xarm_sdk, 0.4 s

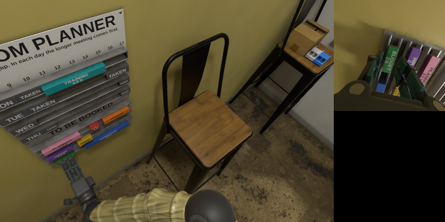R 929 294 758, 95 32 0, 0 0 100, 40. Base. Camera 574 82 1633, 48 -26 -84, -31 -94 11
arm.set_servo_cartesian([928.9, 294.2, 757.7, 89.9, 0.0, 108.6])
arm.set_gripper_position(307)
base.move(0.0, 0.0, 0.0)

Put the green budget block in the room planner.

arm.set_servo_cartesian([931.6, 294.7, 758.1, 90.0, 0.0, 108.7])
